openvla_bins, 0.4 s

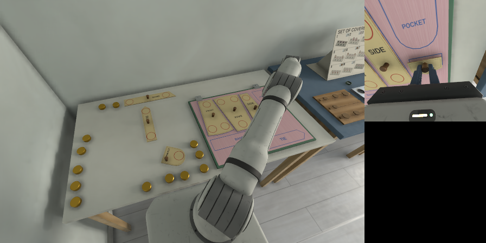R 531 -105 940, 3 79 61, 99 -12 10, 17. Base. Camera 718, 0 -62 -78

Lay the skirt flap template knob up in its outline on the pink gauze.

129 131 129 128 127 127 32 128 128 128
